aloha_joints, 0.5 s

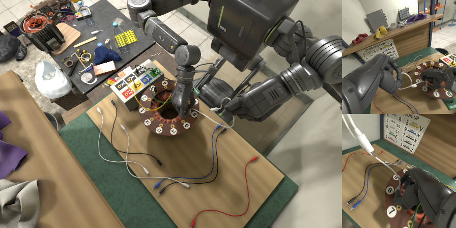R joints 96 13 -87 102 59 -66 88, 463 134 176, -8 36 -93, 97 26 2, 8, tips 18 31 106, 18 63 108, 7 44 73, -10 40 62, -22 39 57. L joints 113 69 -65 113 92 -79 55, 444 250 398, 16 -38 -91, -98 0 -18, 0, tips 18 -40 107, 20 -51 108, 6 -45 63, -10 -43 56, -22 -42 51. Torso joints 262. Base. Camera 687 294 832, -23 -29 -93, -74 67 -2
[1.965, 1.201, -1.130, 1.977, 1.603, -1.387, 0.955, 0.00, 0.018, -0.040, 0.107, 0.020, -0.051, 0.108, 0.006, -0.045, 0.063, -0.010, -0.043, 0.056, -0.022, -0.042, 0.051, 1.675, 0.234, -1.517, 1.780, 1.024, -1.144, 1.529, 0.08, 0.018, 0.031, 0.106, 0.018, 0.063, 0.108, 0.007, 0.044, 0.073, -0.010, 0.040, 0.062, -0.022, 0.039, 0.057, 0.262, 0.000, 0.000, 0.000]

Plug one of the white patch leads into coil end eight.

[1.961, 1.101, -1.146, 1.971, 1.540, -1.387, 1.040, 0.01, 0.020, -0.057, 0.095, 0.022, -0.035, 0.096, 0.006, -0.045, 0.063, -0.010, -0.043, 0.056, -0.022, -0.042, 0.051, 1.763, 0.347, -1.408, 1.765, 1.214, -1.192, 1.357, 0.15, 0.017, 0.026, 0.106, 0.017, 0.068, 0.107, 0.007, 0.044, 0.074, -0.010, 0.040, 0.065, -0.021, 0.039, 0.059, 0.262, 0.000, 0.000, 0.000]
